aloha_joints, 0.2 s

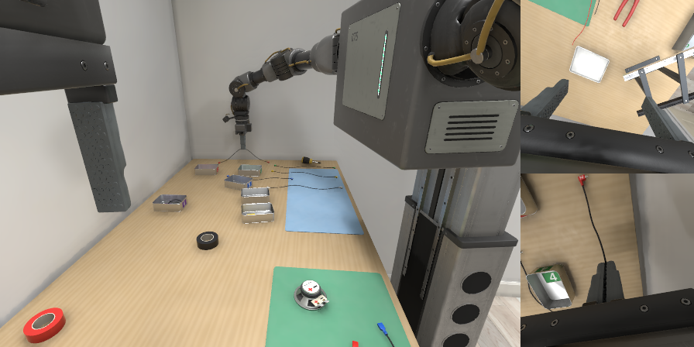R joints 87 72 -114 57 -66 14 -94, 402 -728 83, 0 0 -100, -15 -99 0, 2. L joints -29 135 27 113 -64 31 142, 448 426 354, 0 0 -100, 0 100 0, 110. Torso joints 787. Base. Camera 346 537 433, -2 -93 -36, -100 3 -3
[-0.499, 2.351, 0.475, 1.975, -1.123, 0.538, 2.481, 1.00, 1.516, 1.264, -1.992, 0.986, -1.158, 0.243, -1.639, 0.02, 0.787, 0.000, 0.000, 0.000]

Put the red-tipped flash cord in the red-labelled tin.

[-0.499, 2.351, 0.475, 1.975, -1.123, 0.538, 2.481, 1.00, 1.625, 1.268, -1.982, 1.013, -1.271, 0.205, -1.695, 0.03, 0.787, 0.000, 0.000, 0.000]
